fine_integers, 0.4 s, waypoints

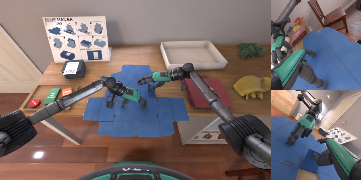R 535 -90 51, 5 37 -93, 13 92 37, 60, tips 17 49 119, 23 122 116, 4 127 121, -10 40 66, -21 39 60. L 431 11 15, 2 -3 -100, 1 100 -3, 96, tips 15 13 123, 24 -106 124, 7 -106 125, -10 -40 66, -21 -39 60. Base. Head 0 49. Camera 99 1 586, 62 0 -79, 0 -100 0
53469,-9031,5062,2190,30549,5936,6042,1655,4897,11946,2265,12218,11620,433,12661,12076,-963,3981,6624,-2124,3862,5979,43104,1107,1454,100,31175,-474,9600,1484,1264,12257,2394,-10562,12427,650,-10627,12484,-965,-3980,6595,-2091,-3860,5978,0,0,0,-1,8515

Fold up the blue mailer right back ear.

53564,-7148,1952,1658,30830,5204,5890,1553,5048,11946,2259,12251,11620,435,12610,12084,-979,3991,6608,-2095,3866,5999,43000,1169,40,94,31303,109,9600,1470,823,12411,2307,-10569,12422,395,-10973,12590,-974,-3987,6588,-2059,-3847,6000,7,-10,-1,-15,8492
